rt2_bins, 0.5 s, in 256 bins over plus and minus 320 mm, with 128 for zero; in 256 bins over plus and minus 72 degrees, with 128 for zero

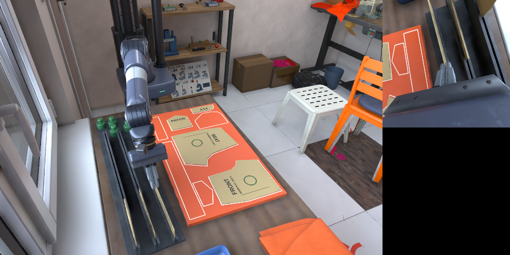R 837 -128 787, 49 1 -87, 3 -100 0, 2. Base. Camera 1413 -226 1450, -74 29 -61, 36 93 0

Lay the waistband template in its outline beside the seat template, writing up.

0 128 128 132 128 128 128 255 128 128 128
